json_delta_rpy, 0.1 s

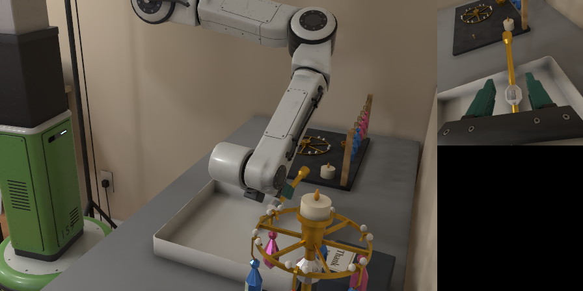R 651 -122 884, 29 76 -58, 94 -35 1, 54. Base. Camera 759 -1019 1367, -24 89 -39, 96 27 1

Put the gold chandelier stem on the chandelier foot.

{"arm": {"position": {"x": -0.3, "y": 0.4, "z": -3.5}, "rotation": {"roll": 0.8, "pitch": -0.3, "yaw": -0.4}}}
